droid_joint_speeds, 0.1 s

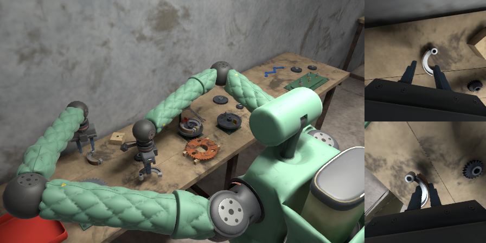R joints 103 3 -94 110 -80 83 -149, 512 257 885, 0 0 -100, 96 -27 0, 19. L joints 119 57 -122 100 104 -81 21, 783 416 891, 0 0 -100, -27 -96 0, 44. Torso joints 488. Camera -269 660 1777, 64 -48 -59, -60 -80 0

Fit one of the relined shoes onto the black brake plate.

[0.03, 0.00, 0.04, -0.01, 0.04, 0.04, 0.00, 1.00, 0.00, 0.00, 0.00, 0.00, 0.00, 0.00, 0.00, 0.60, 0.000]
